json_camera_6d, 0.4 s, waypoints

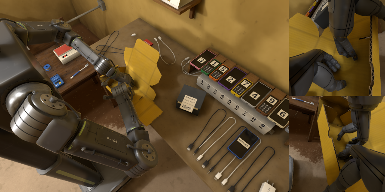R -97 36 933, 2 69 72, 9 -72 69, 81, tips 12 -11 103, 18 89 104, 3 89 105, -10 90 103, -23 88 86. L -101 -46 994, 2 50 87, -100 -3 4, 30, tips 13 -18 105, 18 -61 106, 4 -60 105, -10 -61 102, -23 -63 92. Base. Camera 1668, -9 -54 -84
{"right": {"position": [-0.097, 0.036, 0.933], "rotation": [-0.996, -0.050, 0.077, 0.089, -0.720, 0.688], "gripper": 0.081, "thumb": [0.012, -0.011, 0.103], "index": [0.018, 0.089, 0.104], "middle": [0.003, 0.089, 0.105], "ring": [-0.010, 0.090, 0.103], "little": [-0.023, 0.088, 0.086]}, "left": {"position": [-0.101, -0.046, 0.994], "rotation": [-0.042, 0.868, -0.495, -0.999, -0.026, 0.038], "gripper": 0.030, "thumb": [0.013, -0.018, 0.105], "index": [0.018, -0.061, 0.106], "middle": [0.004, -0.060, 0.105], "ring": [-0.010, -0.061, 0.102], "little": [-0.023, -0.063, 0.092]}, "base": [0.000, 0.000, 0.000]}

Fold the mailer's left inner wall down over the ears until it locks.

{"right": {"position": [-0.095, 0.046, 0.947], "rotation": [-0.996, -0.051, 0.073, 0.088, -0.713, 0.696], "gripper": 0.080, "thumb": [0.012, -0.008, 0.103], "index": [0.018, 0.089, 0.105], "middle": [0.003, 0.090, 0.106], "ring": [-0.010, 0.089, 0.103], "little": [-0.023, 0.088, 0.086]}, "left": {"position": [-0.105, -0.041, 1.007], "rotation": [-0.038, 0.872, -0.488, -0.999, -0.040, 0.005], "gripper": 0.033, "thumb": [0.013, -0.018, 0.105], "index": [0.018, -0.066, 0.106], "middle": [0.004, -0.060, 0.105], "ring": [-0.010, -0.061, 0.102], "little": [-0.023, -0.063, 0.092]}, "base": [0.000, 0.000, 0.000]}
